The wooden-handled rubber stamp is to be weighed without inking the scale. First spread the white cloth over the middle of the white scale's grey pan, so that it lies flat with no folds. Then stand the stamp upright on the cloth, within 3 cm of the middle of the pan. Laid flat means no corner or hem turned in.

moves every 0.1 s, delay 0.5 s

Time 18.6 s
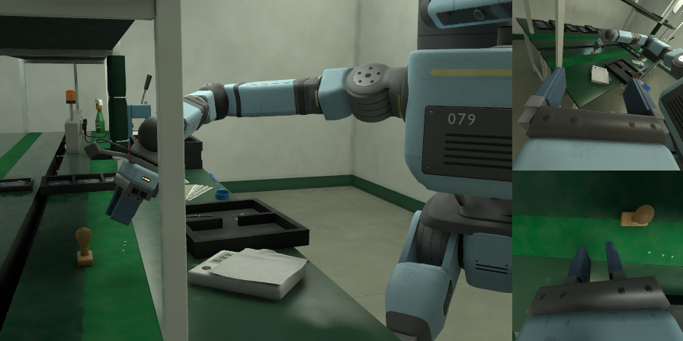C510 R434569499459589478448498586023e470517607 L587503412410507543542485590094e707559413

R554503498508487492500e496505489
R554504499508487492500e496508485
R554506498508487492500
R552510498507487492500
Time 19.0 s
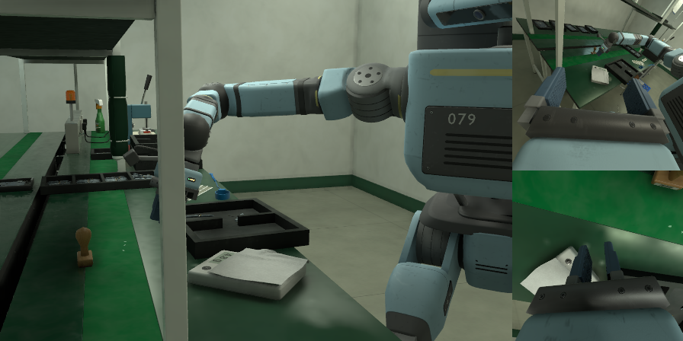C510 R457571499473594481433495574023e470517608 L587503412410507543542485590094e707559413

R549513498507487493500
R543515498507489494500
R533514498505492495500
R521515499503495496500
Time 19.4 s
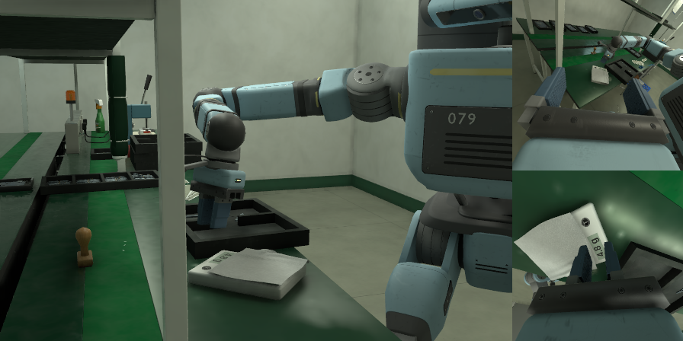C510 R481572499487599489419496558023e469520603 L587503412410507543542485590094e707559413

R512518500
R506518501
R503515502
R501510503
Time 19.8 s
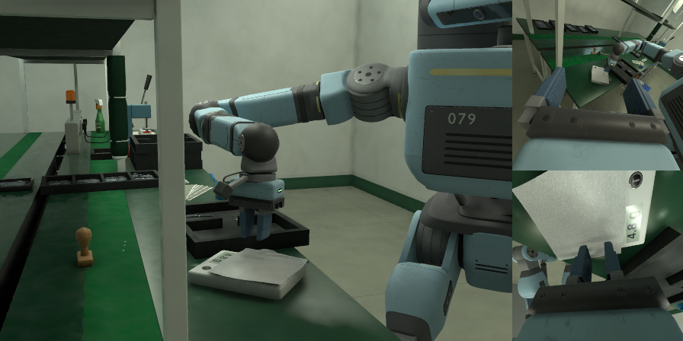C510 R501578498497600498410498543023e467528594 L587503412410507543542485590094e707559413

R501508503
R501506503500500500508
R501503502
R501501502500500500517
